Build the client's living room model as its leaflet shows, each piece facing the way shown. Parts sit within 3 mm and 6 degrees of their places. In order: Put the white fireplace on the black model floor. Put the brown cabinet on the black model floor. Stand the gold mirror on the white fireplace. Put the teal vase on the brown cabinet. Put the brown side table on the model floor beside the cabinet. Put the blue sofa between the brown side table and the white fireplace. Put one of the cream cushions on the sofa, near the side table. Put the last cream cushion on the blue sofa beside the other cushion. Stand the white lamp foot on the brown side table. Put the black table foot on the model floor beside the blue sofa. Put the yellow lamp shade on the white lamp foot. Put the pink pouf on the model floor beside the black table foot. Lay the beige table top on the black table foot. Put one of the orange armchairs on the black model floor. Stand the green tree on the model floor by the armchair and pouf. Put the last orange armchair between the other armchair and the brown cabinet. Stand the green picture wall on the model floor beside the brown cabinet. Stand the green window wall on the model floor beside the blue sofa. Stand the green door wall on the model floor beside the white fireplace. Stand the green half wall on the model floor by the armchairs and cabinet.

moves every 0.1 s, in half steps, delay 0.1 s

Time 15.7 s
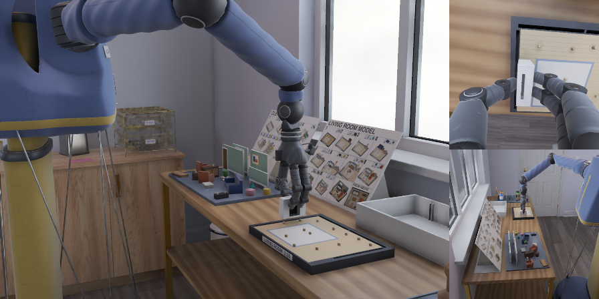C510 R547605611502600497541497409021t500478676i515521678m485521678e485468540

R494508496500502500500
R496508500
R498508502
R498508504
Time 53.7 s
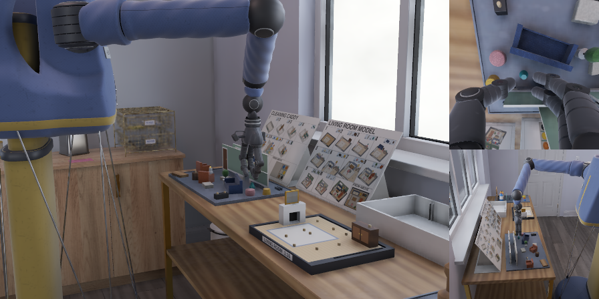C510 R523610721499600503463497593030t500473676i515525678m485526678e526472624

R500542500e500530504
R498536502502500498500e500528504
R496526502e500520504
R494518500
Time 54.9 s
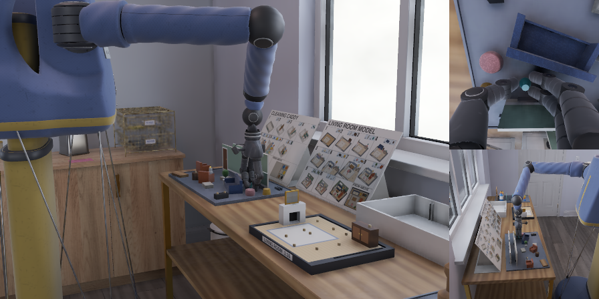C510 R523621720500600502462498593018t500478677i515519678m485519678e526479626

Rt500514495
Ri500490496
R498496502
R498484502
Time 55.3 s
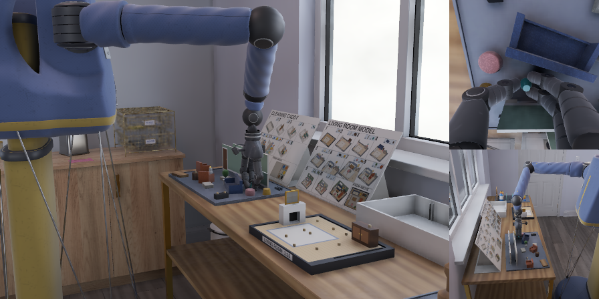C510 R523621720499600503462497593009t500483675i515515677m485514677e526479626

R498474502
R496470502
R496478500
R498488500
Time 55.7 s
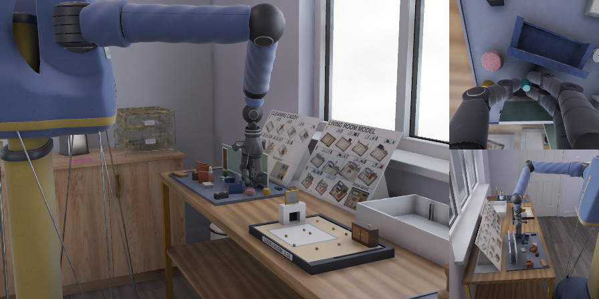C510 R523617721499600503462497593009t500483675i515515677m485514677e526477624

hold
hold
R500470498
R502442490500496500500e497462482
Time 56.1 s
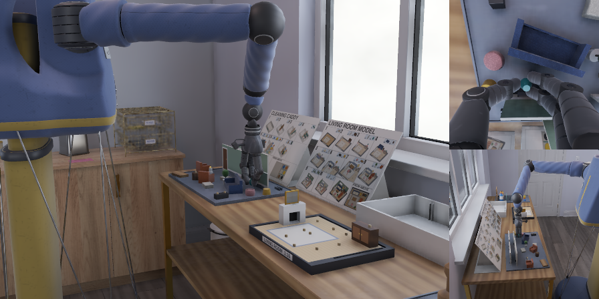C510 R523616720499600503462497593009t500483675i515515677m485514677e526476624

R516418465500488500500e492440456
R527414435500480502500e485434429
R540430408500474502500e478442405
R547460388498468502500e474460401
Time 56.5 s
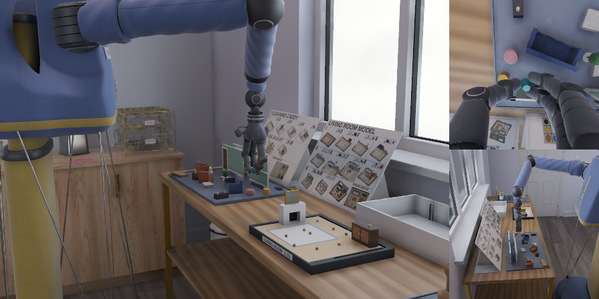C510 R526601713499600504455496589009t500483675i515515677m485514677e524464614

R551482380498464502500e470474401
R553492380500464500500e468482407
R553496380498464500500e468486413
R553496380498464500500e467490421
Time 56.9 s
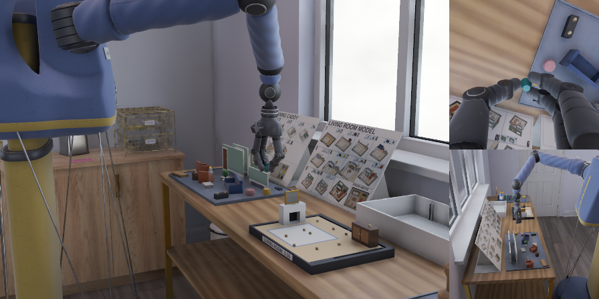C510 R537596688498600503434496575009t500483675i515515677m485514677e518457593

R551498380498464500500e465502420
R551498380500464500500e462522414
R551498378500464500500e461516422
R551498378498466500500e465512434
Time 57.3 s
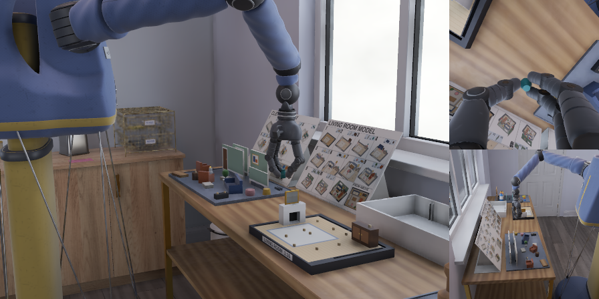C510 R549596661496600502416496555009t500483675i515515677m485514677e509457574

R553496382498466500500e465522436
R551496380498464500500
R551498378498464498500
R553496380498464498500e472522457
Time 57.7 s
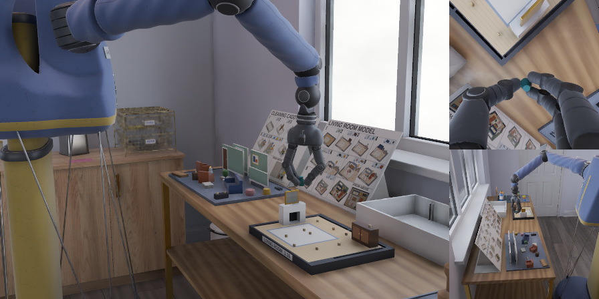C510 R560596635495600501405495531009t500483675i515515677m485514677e501460560

R551496382498464500500
R551498380498464500500
R553496380498464498500
R551496380498464498500
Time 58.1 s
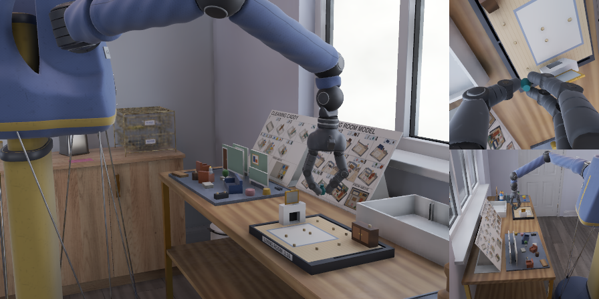C510 R572596608495600500400495505009t500483675i515515677m485514677e495462552

R553494380498464498500e493522488
R551498380498464498500e500520498
R549504382498464498500e506528504
R549508392498466498500e512534511
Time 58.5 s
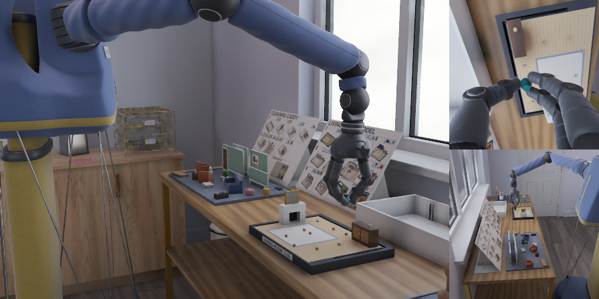C510 R583596582495600499402495478009t500483675i515515677m485514677e493464549

R536518417498476498500
R522522451498484498500
R509512478
hold
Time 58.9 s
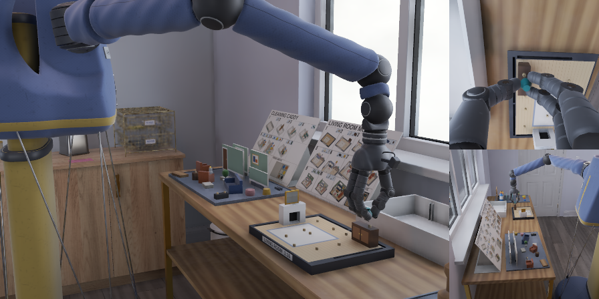C510 R592600563496600498408496460009t500483675i515515677m485514677e495469551

hold
hold
hold
hold
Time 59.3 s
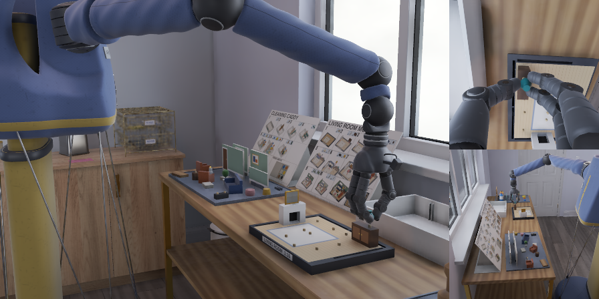C510 R592601562497600498409496459009t500483675i515515677m485514677e495469550

R500500504498500500500
R500502508
R500504508
R498504504
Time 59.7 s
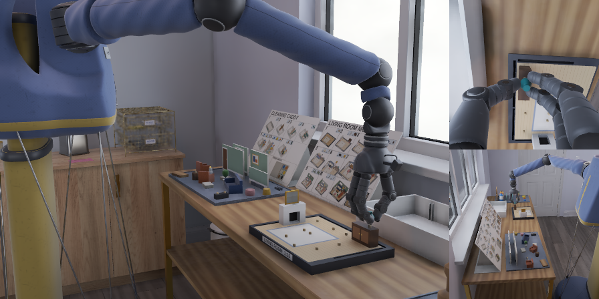C510 R592602563496600497409495459009t500483675i515515677m485514677e495470551

R498506502
R498508502
R498508502
R496508502
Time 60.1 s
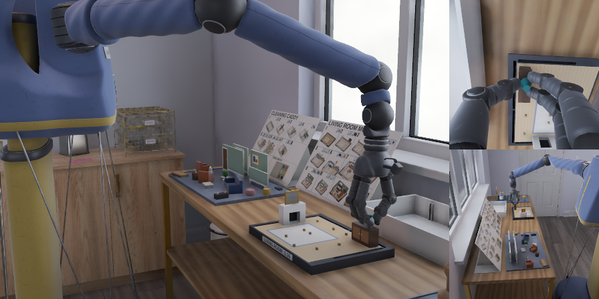C510 R592604563496600497409495459009t500483675i515515677m485514677e496471552

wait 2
Rt500508497i500492497m500495498
Rt500503499i500497499m500498499
Rt500499500i500501500m500501500
Rt500498500i500502500m500502500
Rt500497500i500503500m500503500
